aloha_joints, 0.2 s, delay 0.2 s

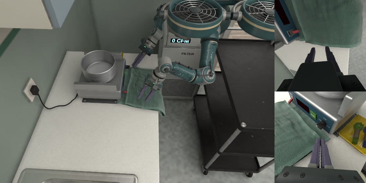R joints 65 -9 -89 76 -154 56 55, 404 194 942, 57 50 -65, 67 -75 1, 3. L joints 4 61 22 100 55 -94 -100, 341 475 985, 40 14 -91, -91 13 -38, 31. Torso joints 584. Camera 337 1072 1796, 4 -62 -79, -100 -5 0
[0.064, 1.067, 0.391, 1.742, 0.967, -1.638, -1.745, 0.39, 1.137, -0.151, -1.547, 1.328, -2.686, 0.974, 0.967, 0.04, 0.584]

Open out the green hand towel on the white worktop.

[0.779, 0.919, -0.295, 1.320, 0.691, -1.757, -1.770, 0.39, 1.138, -0.150, -1.546, 1.329, -2.684, 0.975, 0.965, 0.07, 0.583]
